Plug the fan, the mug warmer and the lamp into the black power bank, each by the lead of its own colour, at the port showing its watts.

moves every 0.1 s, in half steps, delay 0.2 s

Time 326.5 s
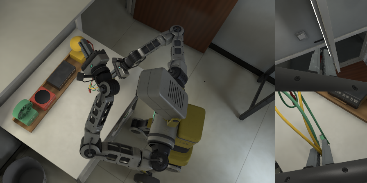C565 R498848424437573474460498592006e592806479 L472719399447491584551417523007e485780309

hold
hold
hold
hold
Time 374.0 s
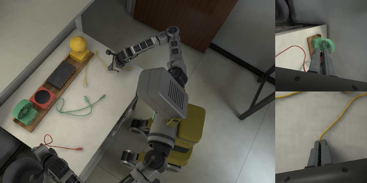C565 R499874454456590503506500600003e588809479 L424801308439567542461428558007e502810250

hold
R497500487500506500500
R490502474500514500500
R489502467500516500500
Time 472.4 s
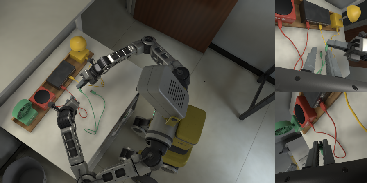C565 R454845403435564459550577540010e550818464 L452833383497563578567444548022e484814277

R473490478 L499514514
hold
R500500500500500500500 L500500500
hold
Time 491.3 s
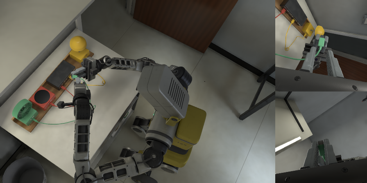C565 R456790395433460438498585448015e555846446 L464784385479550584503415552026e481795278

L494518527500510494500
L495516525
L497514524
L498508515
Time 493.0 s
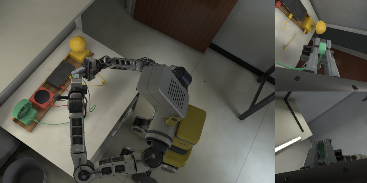C565 R456790395433460438498585448015e554846446 L462790394489552585502415552015e479798286

hold
hold
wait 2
R508504506
R519512518
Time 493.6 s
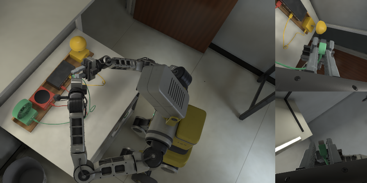C565 R456790395433460438498585448027e554846446 L462790394489552585502415552015e479798286

R527516527
R529518527
R527516527497502497513 L496512498494500502500
R521514530495506488500 L488532492485498508500
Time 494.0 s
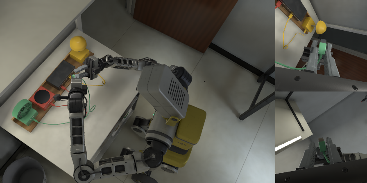C565 R461792399433460438498585448027e561849448 L462790394489552585502415552015e479798286

R515514529494508481500 L482552489478498511500
R514514531490510477500e542448572 L478564487472496514500
R512512532490514474500e543418585 L475568487471496515500
R511512533490514474500 L476568484469496516500
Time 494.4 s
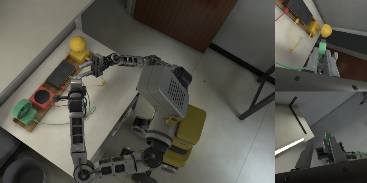C565 R465796406426465443504583445040e570844459 L459798392484561578507422562015e479797287

R512512532490512474500 L477568483468496515500
R512514535489514472500 L477566486468496515500
R513514539488516471500 L477562486471496515500
R512518538489516470500 L480560486471496515500
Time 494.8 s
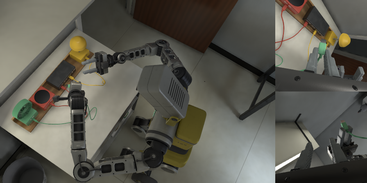C565 R467798411416476451513578439040e576825472 L455811390476573563512437577015e479797288

R512518535491514471500 L481558485469498516500
R513518536491514471500 L481556487469498516500
R515516535491514471500 L481556487471496515500
R513516533491514471500 L483556486471496515500
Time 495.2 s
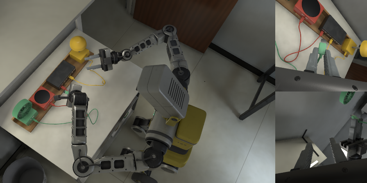C565 R470801420407491464521568430040e582804479 L450825387465582545517459589015e478797292

R515516532489514472500 L483556486469496516500
R515516532489514472500 L483554486469496516500
R514514531490512474500 L484548488472496514500
R511512525492510478500 L486538491478498511500
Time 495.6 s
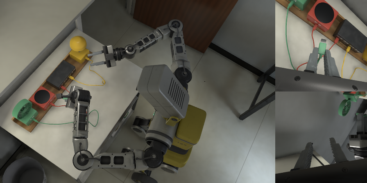C565 R474805428404511475526556422040e589791479 L445839383452585522518485597015e478797301

R508508515495506486500 L491526492485498508500
R502504506
L500502500
hold
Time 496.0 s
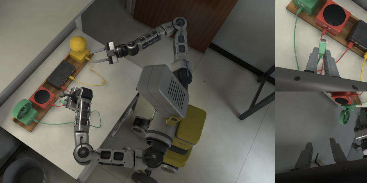C565 R476807433405523480529549417040e591786479 L443846381446584508516501599015e478798305

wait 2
B500500499
B500500490
B500500475
R503500503500502500500 L501500502 B500500458
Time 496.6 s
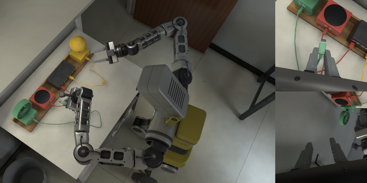C565 R476807433405523480529549417040e592786479 L443846382446584509517501599015e477798306

B500500445
L500500503 B500500437
R501500502 L500500503 B500500434
L501500502500502500500 B500500437
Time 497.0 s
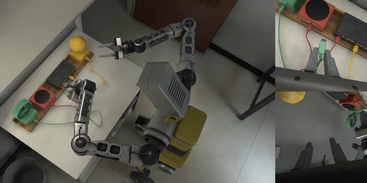C565 R489807447403523494516549414040e612787476 L449846401448584516530501595015e472798323

B500500445
B500500457
R499500498 L499500498 B500500472
hold
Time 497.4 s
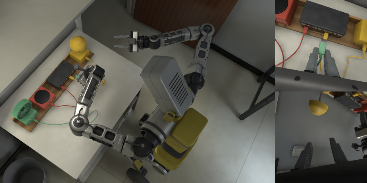C565 R509807463403523512501549413040e634787469 L460846425452584525547501588015e469798342

R496500498 L497500497
hold
hold
L500500500500498500500
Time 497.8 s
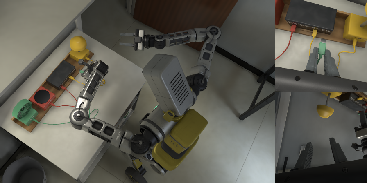C565 R512807465404523515498549413040e636787468 L463846428453584527550501586015e469798344

L500500500
hold
hold
L491514511
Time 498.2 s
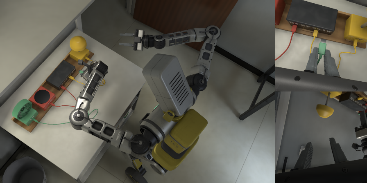C565 R512807465404523515498549413040e635786469 L463846428452584527549500587015e469798344

L480530520500502500500
L474538522
L473532518
L485520510
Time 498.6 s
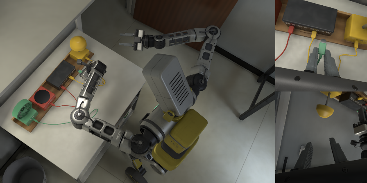C565 R512807465404523515498549413040e635786469 L460850431453584527550501587015e470800346

hold
hold
hold
hold
hold
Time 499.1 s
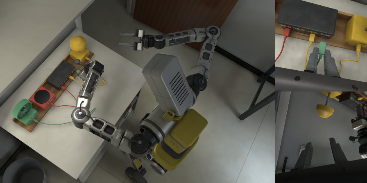C565 R512807465404523515498549413040e635786469 L457854433453584527550501586015e471802347

hold
L498526504502500499500
L497552508
L496566511
L495562512501500502500
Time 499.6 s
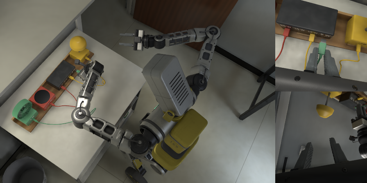C565 R512807465404523515498549413040e635787468 L457857434453584527550500586015e471805348

L492548512
L488530511
L485514510
L482506510
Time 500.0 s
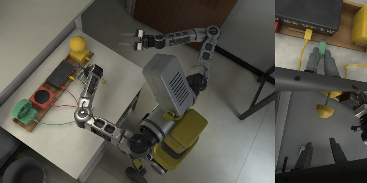C565 R512807465404523515498549413040e635786469 L455869436453584528550500587015e474810351

L490502506
hold
L500500500
hold
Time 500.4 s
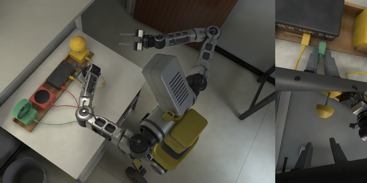C565 R512807465404523515498549413040e635786469 L453871438453584528550500586015e474810352

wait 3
L498500501
L495500504
L492500507
L491500508
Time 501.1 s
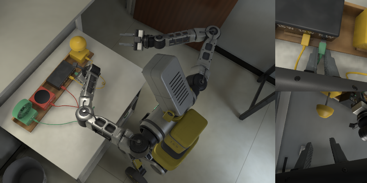C565 R512807465404523515498549413040e635786469 L452871438453584528550500586015e474810352

L490500506
hold
L493502504
hold
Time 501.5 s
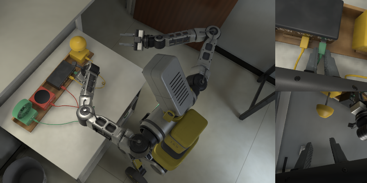C565 R512807465404523515498549413040e635786468 L451870439453584527550500587015e475810353

hold
L487502506
L482502510
L484502509
L487502506
hold
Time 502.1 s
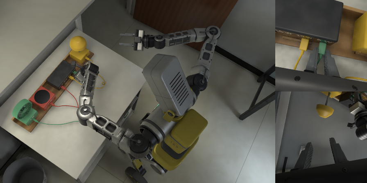C565 R512807465404523515498549413040e635786468 L450870440453584527550500587015e476810354

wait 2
L493502504
L497502500
L502502499
L503502497
hold
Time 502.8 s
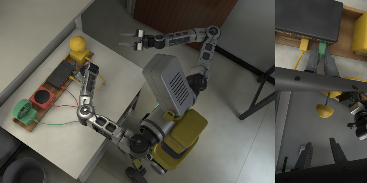C565 R512807465404523515498549413040e635787469 L450870440453584528550500586015e475810353

hold
hold
L503500497499498498515
L503500497499498498508
hold
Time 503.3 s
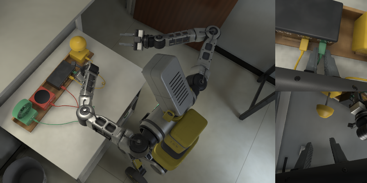C565 R512807465404523515498549413040e635786469 L450870440452583528550499586015e475810353

L500500500
hold
hold
L506490498
R500498503 L516472491
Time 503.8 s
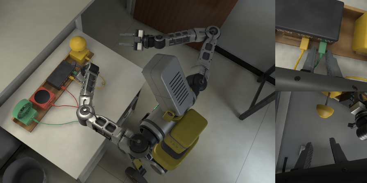C565 R512807465404523515498549413040e635786469 L451871439453584527550500587023e475810353

R500496503 L522458486
R498496504 L524456485
R500496506 L524454485500500500522
R500496506 L522450483
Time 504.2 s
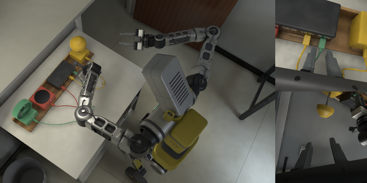C565 R512807466404523515498549413040e635786468 L454864437453584528550500587023e474808351

R500496503 L521440476
R500496503 L521424466
R500496503 L521412460
R500496503 L523406459
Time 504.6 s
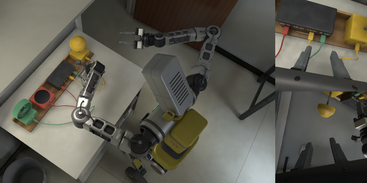C565 R512806467404523515498549413040e636786468 L459852432452583528550499587045e471802347

R500498503 L521414463
R500498503 L516430470
L510454478
L505480490
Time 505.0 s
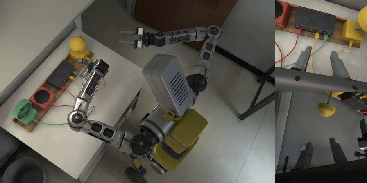C565 R512805467404523515498549413040e636785468 L464831423452583528550499587045e468790340

hold
hold
L500500500
hold
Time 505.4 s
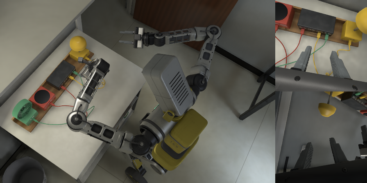C565 R512805467404523515498549413040e636785468 L465828422453584528550499587045e467789339

hold
hold
hold
hold
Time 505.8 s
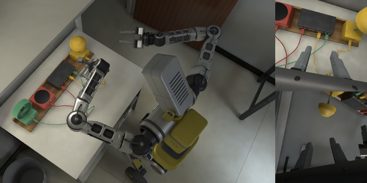C565 R512805467404523515498549413040e636785468 L465828422453584528550500587045e467789339

hold
hold
hold
hold
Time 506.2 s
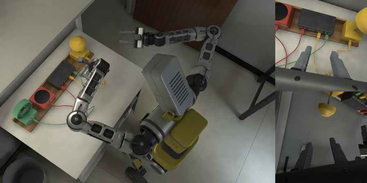C565 R512805467404523515498549413040e636785468 L465828422453584528550500587045e467789339

done
